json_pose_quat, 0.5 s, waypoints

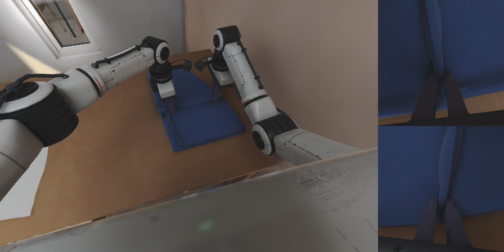R 564 -238 162, 1 0 -100, 100 3 1, 15. L 557 -52 162, 0 -9 -100, -100 -4 0, 15. Base. Head -14 57. Camera 136 -17 677, 53 -13 -84, -25 -97 0
{"right": {"position": [0.564, -0.238, 0.162], "rotation": [0.003, 0.695, 0.719, 0.004], "gripper": 0.015}, "left": {"position": [0.557, -0.052, 0.162], "rotation": [0.032, 0.720, -0.692, 0.032], "gripper": 0.015}, "base": [0.000, 0.000, 0.000], "head": [-0.249, 0.999]}

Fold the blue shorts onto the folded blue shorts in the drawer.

{"right": {"position": [0.563, -0.238, 0.156], "rotation": [0.002, 0.695, 0.719, 0.000], "gripper": 0.004}, "left": {"position": [0.558, -0.052, 0.156], "rotation": [0.031, 0.719, -0.694, 0.028], "gripper": 0.004}}
